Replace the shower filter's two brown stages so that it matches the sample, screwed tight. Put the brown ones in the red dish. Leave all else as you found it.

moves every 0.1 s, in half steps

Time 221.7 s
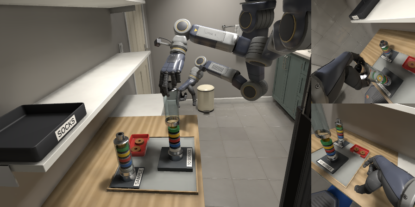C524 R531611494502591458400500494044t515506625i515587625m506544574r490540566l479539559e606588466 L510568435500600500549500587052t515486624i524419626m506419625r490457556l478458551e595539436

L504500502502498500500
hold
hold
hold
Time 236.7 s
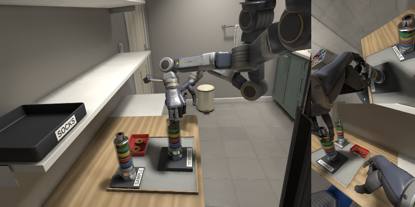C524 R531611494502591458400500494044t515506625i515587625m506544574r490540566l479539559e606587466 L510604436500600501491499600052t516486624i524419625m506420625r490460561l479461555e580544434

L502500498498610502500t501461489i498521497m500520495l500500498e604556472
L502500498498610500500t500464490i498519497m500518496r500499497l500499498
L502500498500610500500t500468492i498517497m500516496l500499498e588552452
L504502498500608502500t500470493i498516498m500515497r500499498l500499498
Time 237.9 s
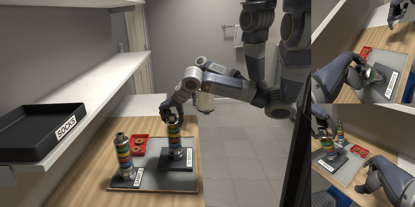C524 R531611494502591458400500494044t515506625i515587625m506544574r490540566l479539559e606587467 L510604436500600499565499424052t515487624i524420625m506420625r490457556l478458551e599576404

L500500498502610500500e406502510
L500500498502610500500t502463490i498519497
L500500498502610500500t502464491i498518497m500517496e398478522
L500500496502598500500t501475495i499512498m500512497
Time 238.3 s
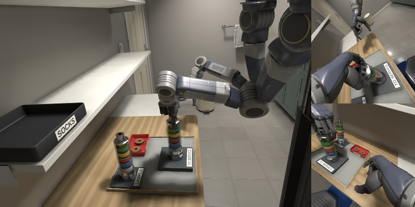C524 R531611494502591458400500494044t515506625i515587625m506544574r490540566l479539559e606588467 L510604436500600500488500401052t515487625i524420625m506420625r490457556l478458551e578575407

L498498496502558500500t500492500i500504500m500504500
Lt500501500i500499500m500499500
Lt499502500i500498500m500498500
Lt498503500i499497500m500497500
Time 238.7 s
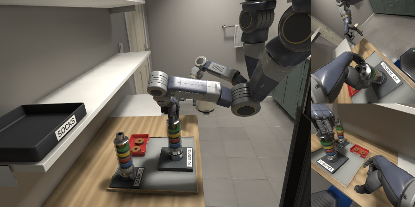C524 R531611494502591458400500494044t515506625i515587625m506544574r490540566l479539559e606588467 L510604436500600500472500404057t516490625i524417625m506418626r490457556l478458551e571573407

L500500498t499504500i500496500m500496500
Lt499505500i500495500m500495500r500501502l500501501
L502498498500490500500t500502500i500498500m500498500r500502506l501502505
L504498498500450500500r500502504l500502504e544510496
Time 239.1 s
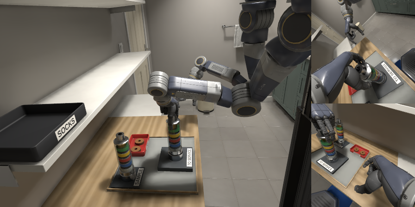C524 R531611494502591458400500494044t515506625i515587625m506544574r490540566l479539559e606588467 L510604436500600500481500402065t515494625i524413625m506414626r490458559l478460554e572573407

L504500498500410500500t500499500r500502506l501502504
L504500498500394500500m501500500r500501505l501501503e596522480
L504498498500392500500r500501505
L502498498500390500500r500500502e592504484
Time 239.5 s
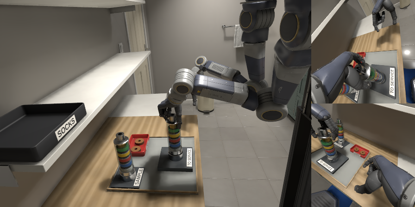C524 R531611494502591458400500494044t515506625i515587625m506544574r490540566l479539559e606587466 L510604436500600500557500418064t515493625i524414626m507414626r490460565l479461558e591577403

L500500498502390500500r500500501l500500502
L502500500502394500500e576466530
L502500500500396500500
L504500500498396498500
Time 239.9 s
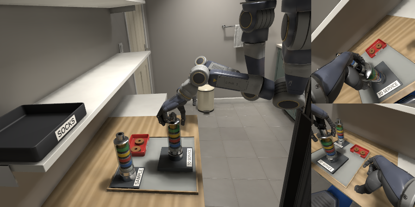C524 R531611494502591458400500494044t515506625i515587625m506544574r490540566l479539559e606587467 L510604436500600501599500485064t515493625i524414626m507414626r490460566l479462559e608571409

L504500500498396498500
L502498502498396498500
L500498500498396500500
L498496498498394500500
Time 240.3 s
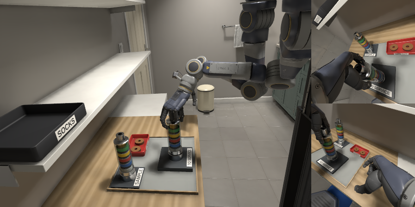C524 R531611494502591458400500494044t515506625i515587625m506544574r490540566l479539559e606587467 L511605436501600501585499552064t515493625i524414626m507414626r490460566l479461559e607559422

L498496498500392500500
L500496498500390500500
L500498496500390500500e398442542
L500498496500392500500
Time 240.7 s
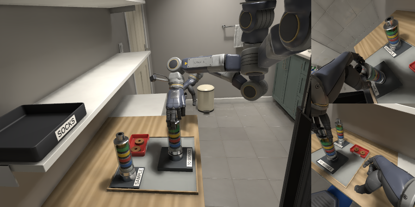C524 R531611494502591458400500494044t515506625i515587625m506544574r490540566l479539559e606587466 L510604436500600500509500600064t515493625i524414626m507414626r490460566l479461559e588547432

L500498498502392500500
L500498496502390500500e390452500
L502498496502394498500t500499500i500502500m500503500
L502498498502430498500t500490500i500510500m500511500
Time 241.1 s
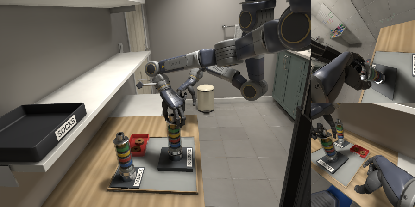C524 R531611494502591458400500494044t515506625i515587625m506544574r490540566l479539559e606587466 L510604436500600500436500577063t515492625i524415626m507415626r490460566l479461559e565537433

L502500498500474500500t500489500i500511500
Li500505500m500500499
L504500500502504500500t501491499i499504499m499506498l500499500
L504500500502538500500t502474495i498512498m499514496r500500497l501499498e528508508
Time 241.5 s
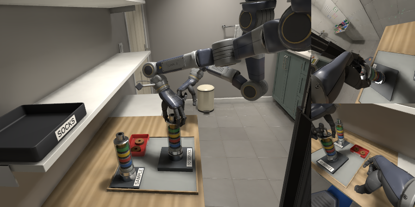C524 R531611494502591458400500494044t515506625i515587625m506544574r490540566l479539559e606587466 L510604436500600501435500576054t516488625i524420625m506418625r490460566l479461559e562537432

L504500498500582500500t502461489i498520496m499522494
L504500498500606502500t501460488i498521496r500500497l501500497e596540508
L504500498500610502500t501459487i498523495m500523493r500500497
L504500498500610502500r500500497l500500498e610552484
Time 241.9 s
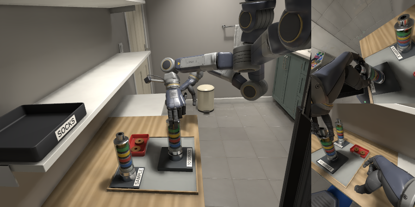C524 R531611494502591458400500494044t515506625i515587625m506544574r490540566l479539559e606587466 L510604436500600501506499600051t517486625i524420625m506419625r490460562l479461556e581544434

L504500498500612500500t500461489i498522496m499522494r500500497l500500498
L504500498498612500500t499464490i499520497m499521495r500500497l500500498e600554458
L506500498498612502500t499468492i499518497m500518496l500499498
L506502496500610502500t498472494i499515498m500516497r500499497l500499498
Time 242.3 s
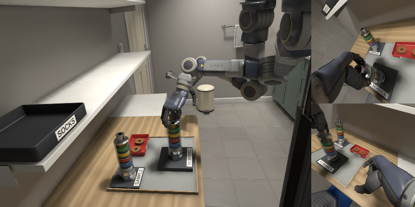C524 R531611494502591458400500494044t515506625i515587625m506544574r490540566l479539559e606587466 L510604436500600501579499562052t517486625i525421625m507419625r490460559l479460553e603556425

L504502496500608500500t498476495i498514498m500515497l500499498e554544446
L504502496500604500500t497478496i498512498m499514497
L504500496500602502500r499499499l500499499
L502500494500602502500t499475495i499514498m500516497l500499499
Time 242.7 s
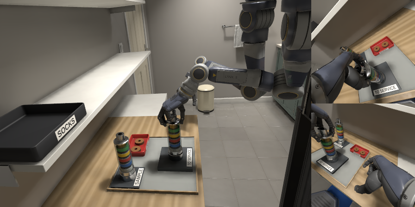C524 R531611494502591458400500494044t515506625i515587625m506544574r490540566l479539559e606587467 L510604437501600500599499488052t515487624i524421625m506419625r490459557l478459551e610565414

L502500494500604502500t500469493i499517498m500518496r500498499
L502500494500606502500t501463490i498519496m500521494
L500500494500608502500
L500500494502610502500t502463490i498518496e410520490
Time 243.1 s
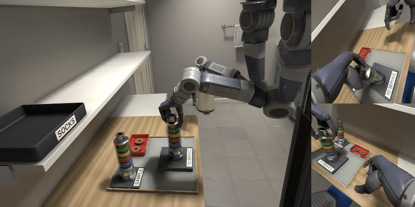C524 R531611494502591458400500494044t515506625i515587625m506544574r490540566l479539559e606587467 L511605437501600500561499421052t515487624i524422625m507420625r490457556l478458551e598576405

L500500494502612502500t502464491i498518497m499520495
L498500496502612502500e398486518
L498500496502612502500t501467492i498516498m499518496
L498498496502590502500t500481497i499509499m500510498
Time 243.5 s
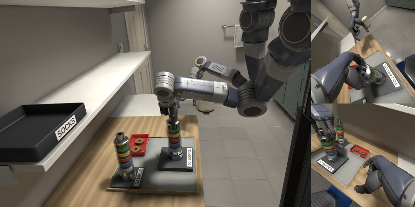C524 R531611494502591458400500494044t515506625i515587625m506544574r490540566l479539559e606587467 L511605436501600500483500401052t516487625i524422626m507420625r490457556l478458551e576574407

L498498496502544502500t499498500i500501500m500501500
Lt499501500i500499500m500499500
Lt498502500i500498500m500497500
Lt498503500i500497500m500496500
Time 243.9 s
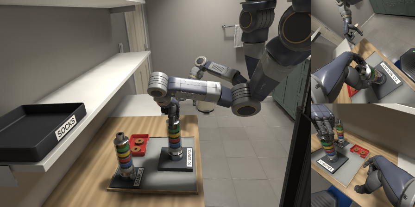C524 R531611494502591458400500494044t515506625i515587625m506544574r490540566l479539559e606587466 L510605436500600500472501404057t516490625i525419626m507417626r490457556l478458551e572573407

Lt498506500i500494500m500493500r500501502l500501501
Lt499504500i499494500m500496500r500501504l500501504
L502500498500480500500t500501500i499497500m500499500l500501503e518502504
L504500498500436500500r500501506l501501505
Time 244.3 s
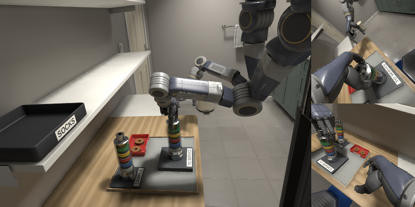C524 R531611494502591458400500494044t515506625i515587625m506544574r490540566l479539559e606587466 L510605436500600500486500401066t515494625i524413626m507413626r490458560l478460554e573573408

L504500498500404500500l500500503e588522486
L504498498500394500500t500499500r500501505l500500503
L504498498500390500500l500500502e596510480
L500498498500390500500l501501503
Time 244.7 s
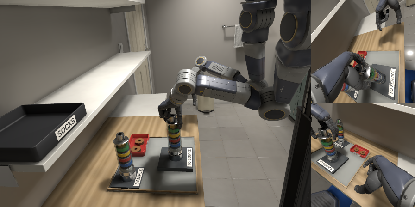C524 R531611494502591458400500494044t515506625i515587625m506544574r490540566l479539559e606587466 L510605436500600500554500416065t515493625i524414626m507413626r491460565l478460558e594577404

L500500498500392500500l501501502e582478514
L500500500500394500500
L504500500500396500500
L504500500498400498500
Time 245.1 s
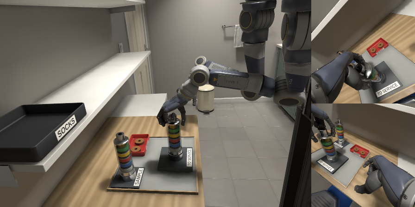C524 R531611494502591458400500494044t515506625i515587625m506544574r490540566l479539559e606588467 L510605436500600501600500491065t515493625i524414626m507413626r490460566l479461559e609569410

L502500502498400498500
L500498502498398500500
L500496500498396500500
L500496498500394500500
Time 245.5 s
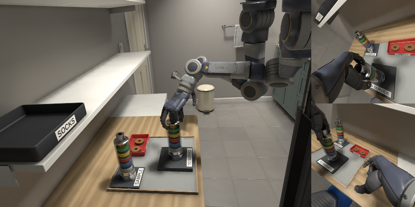C524 R531611494502591458400500494044t515506625i515587625m506544574r490540566l479539559e606588467 L511605436500600501577499564065t515493625i524414626m507414626r490460566l479461560e607557423

L500496496500392500500
L500496496500390500500e404444550
L498498498500390500500
L500498498500392500500
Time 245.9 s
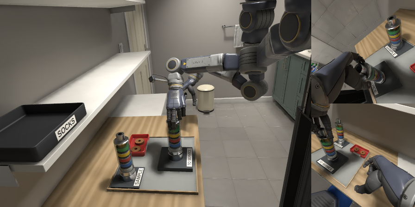C524 R531611494502591458400500494044t515506625i515587625m506544574r490540566l479539559e606587466 L510605436500600500504500600065t515493625i524414626m507414626r490460566l479461560e587546433

L500498496500392500500e386448510
L500498496502390500500
L502498498502398500500t500497500i500503500m499504500
L504500496502438498500t500489500i500511500m499511500
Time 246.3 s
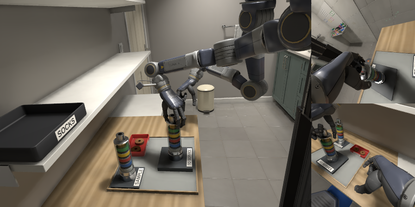C524 R531611494502591458400500494044t515506625i515587625m506544574r490540566l479539559e606587466 L510605436500600500434500575061t515491625i524415626m506416626r490460566l479461560e564537433

Lt500494500i500506500m500507500
L504498500t501491500m500504499l500500499
L502498500500508500500t502475496i499508499m500510497r500500497l500500498
L502500498500544500500t503461490i498517497m499518494l501500497e530506508
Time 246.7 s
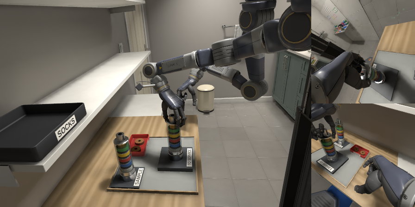C524 R531611494502591458400500494044t515506625i515587625m506544574r490540566l479539559e606587466 L510605436500600500437500577053t516487625i524419626m506419625r491460564l479461558e562536432

L502500498500582502500t502460488i498519496m499519494
L504498498500598502500t502458487i498523495m500523493r499500497l501499497
L504498496500600502500t502459487e600544498
L504500496500600500500r500500497l500500498
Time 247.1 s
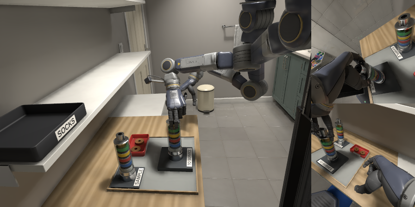C524 R531611494502591458400500494044t515506625i515587625m506544574r490540566l479539559e606587466 L510605436500600501505499600052t516486625i524420625m506420625r490460561l479460555e582544434

L502500496500602500500t501461489i498520497m500521495r500499497l500500498
L502500498500602500500t501465490i498518497m499519495l500500498e594546466
L504500498500600502500t500468492i498516498m499517496r500499497l500499498
L504500498500600502500t500471494i499515498m500515497l500499498
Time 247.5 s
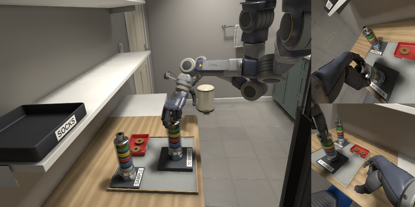C524 R531611494502591458400500494044t515506625i515587625m506544574r490540566l479539559e606587466 L510605436500600501574499568052t516487625i524419625m506419625r490459557l479460552e602554427

L504500496500600500500t500474495i499514499m500514497r500499498e558538452
L502500496500598500500t500475495i499514498l500499499
L502500496500596502500t499476495i498513498m500514497r499499499
L502500496502596502500t500472494i498515498m500515496r499499499
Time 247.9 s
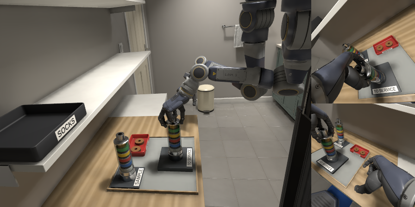C524 R531611494502591458400500494044t515506625i515587625m506544574r490540566l479539559e606587466 L510605436500600500600500499053t516487624i524419625m506419625r490458556l478458551e611563416

L502500496502596500500t500466491i498518497m500519495
L502500496502598500500t501462490i498520497m500520495r500499500
L500498496502600500500
L500498498502600500500e420534476
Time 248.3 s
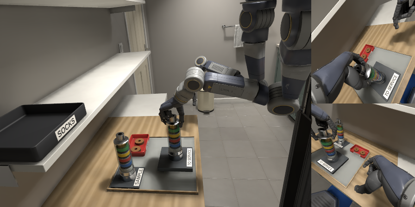C524 R531611494502591458400500494044t515506625i515587625m506544574r490540566l479539559e606587466 L510605436500600499572500431052t515487624i524420626m506420625r490457556l478458551e602574406

L500500498502602500500t501464491i498518497m500519495
L500498498502602500500t501466491i499516497m500517495e406500510
L502498496502598500500t499468493m500516496
L502498496502568500500t497469493i499515498m500515496
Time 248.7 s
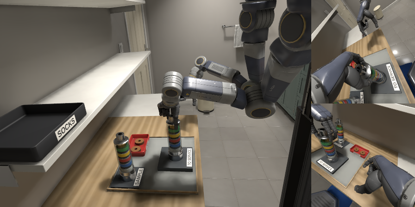C524 R531611494502591458400500494044t515506625i515587625m506544574r490540566l479539559e606587467 L510605436499600500509500400051t523486625i524420625m505421625r490457556l478458551e583576406

Lt492470493m501514496
L506498498502508498500t486472494i499515498m502512497
Lt484472494i500515498
Lt483471493i500516498m503513497
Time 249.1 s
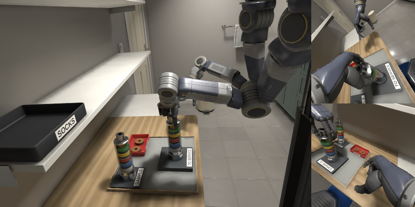C524 R531611494502591458400500494044t515506625i515587625m506544574r490540566l479539559e606587466 L510605436500600500505500400051t525486624i523419625m504421626r490457556l478458551e580575407

Lt485475495i500514498m502512497
L506498498500506500500t493490499i500506500m501505499
L506498498500508500500t501500500i500499500m500499500
Lt500502500i500498500m500498500
L504498498500508498500t500503500i500497500m501497500
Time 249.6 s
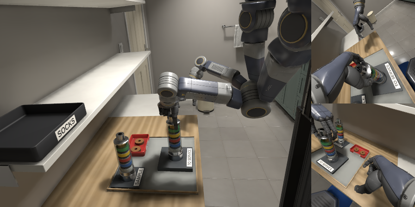C524 R531611494502591458400500494044t515506625i515587625m506544574r490540566l479539559e606587466 L510605436499600500503500400054t525488625i523418626m503420626r490457556l478458551e580575406

L502494498t500504500i500496500m500497500
L502486498500504500500t496510500i500490500m501490500r500502503l501502502
L502464498t493509500i500492500m502490500r500503504l501503503e490486518
L500440496t492506500i500496500r500500505l500502505e484478526
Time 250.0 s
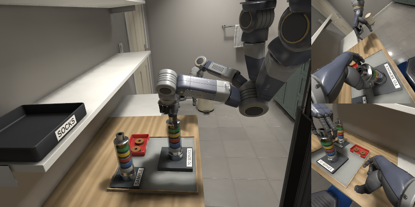C524 R531611494502591458400500494044t515506625i515587625m506544574r490540566l479539559e606587466 L510601436500600500499500400072t522496625i523409626m504411626r490459558l479460553e578573409

L502428494500498500500t494502500m502498500r500500503e482478526
L506430490500496500500r500500502l500500503e484480522
L512446478500488500500r500500502
L518464462500480500500t499499500r500500503l501500502
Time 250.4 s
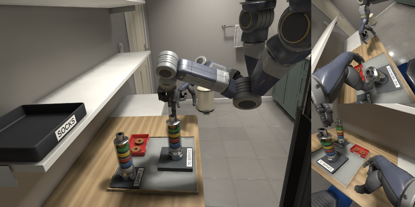C524 R531611494502591458400500494044t515506625i515587625m506544574r490540566l479539559e606587466 L511587434500600500504500400075t516499625i523409626m506408626r490459562l478461557e575570413

L526480450500472500500r500500502
L530490442500466498500r500500502l501500502
L530492438500464498500r500500502e536518482
L530494438500466500500l500500501e536516482
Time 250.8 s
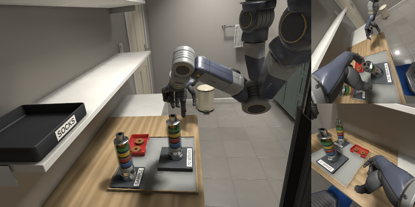C524 R531611494502591458400500494044t515506625i515587625m506544574r490540566l479539559e606587466 L517583422500600500528500404075t515498625i523409626m506409626r490459565l479461559e582573409

L530494438500466500500r500501501e536518478
L532494438500464500500e534516476
L532494440500464498500e536514478
L530494440500466498500e534510478
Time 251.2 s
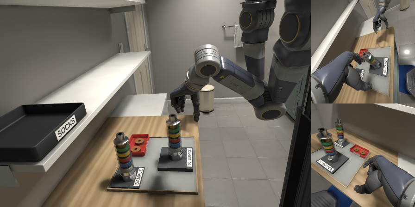C524 R531611494502591458400500494044t515506625i515587625m506544574r490540566l479539559e606587467 L524582409500600501553501415074t515498625i523409626m506409626r490460566l479461560e591577404

L524496450500472500500e528506484
L518498464500480500500
L512498480498488498500
L506498492
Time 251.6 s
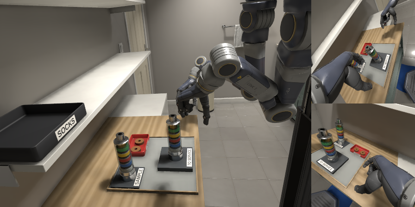C524 R531611494502591458400500494044t515506625i515587625m506544574r490540566l479539559e606587467 L528581401500600501566501425074t515498625i523409626m506409626r490460566l479461560e596578402

hold
hold
hold
L502500498
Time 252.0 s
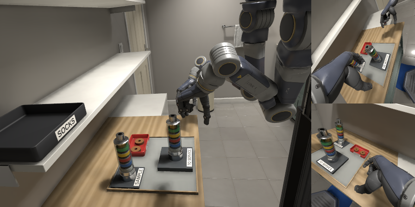C524 R531611494502591458400500494044t515506625i515587625m506544574r490540566l479539559e606587467 L528581400500600500566500425074t515498625i523409626m506409626r490460566l479461560e595578402

hold
hold
hold
hold
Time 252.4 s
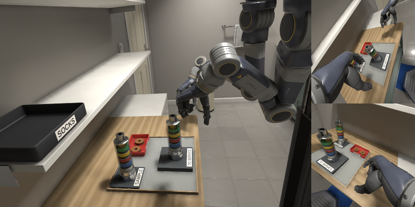C524 R531611494502591458400500494044t515506625i515587625m506544574r490540566l479539559e606587467 L528581400500600500566500425074t515498625i523409626m506409626r490460566l479461560e595578402

done
